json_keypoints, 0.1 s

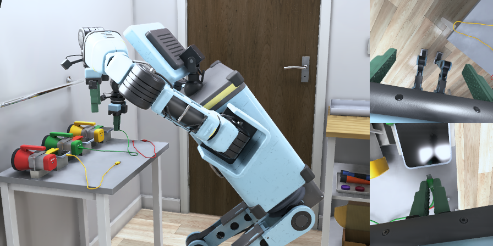R 453 -571 70, 8 -2 -100, -35 -94 0, 9. L 491 106 322, 0 0 -100, 0 -100 0, 110. Base. Camera 381 1585 621, -11 -96 -24, -99 12 -1
{"right": {"points": [443.4, -568.1, 189.4, 457.6, -557.4, 69.8, 447.6, -584.4, 69.7]}, "left": {"points": [491.2, 105.9, 442.2, 491.4, 40.9, 322.2, 491.3, 170.9, 322.2]}, "base": [0.0, 0.0, 0.000]}

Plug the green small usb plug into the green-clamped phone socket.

{"right": {"points": [446.3, -569.6, 186.4, 458.7, -562.7, 66.8, 452.3, -581.6, 66.7]}, "left": {"points": [491.2, 106.0, 442.2, 491.3, 41.0, 322.2, 491.2, 171.0, 322.1]}, "base": [0.2, -0.1, 0.000]}
